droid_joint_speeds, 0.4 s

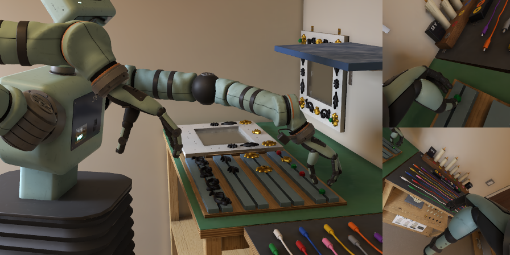R joints 56 134 -36 124 130 -60 41, 398 -396 262, 0 0 -100, 100 0 0, 81, tips 13 -10 103, 18 89 104, 3 90 105. L joints 94 24 -75 48 81 -69 69, 711 43 57, 0 0 -100, -100 3 1, 21, tips 13 -23 104, 20 -56 105, 5 -56 105. Torso joints 211. Base. Camera 638 -1148 495, -21 95 -24, 98 21 -3

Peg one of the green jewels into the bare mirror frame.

[0.00, 0.00, -0.01, -0.01, 0.00, 0.01, -0.01, 0.00, 0.000, 0.000, 0.000, 0.000, 0.000, 0.000, 0.000, 0.000, 0.000, 0.00, -0.02, 0.00, -0.03, 0.00, 0.01, -0.01, 0.74, 0.000, 0.000, 0.000, 0.000, 0.000, 0.000, 0.000, 0.000, 0.000, 0.000, 0.000, 0.000, 0.000]
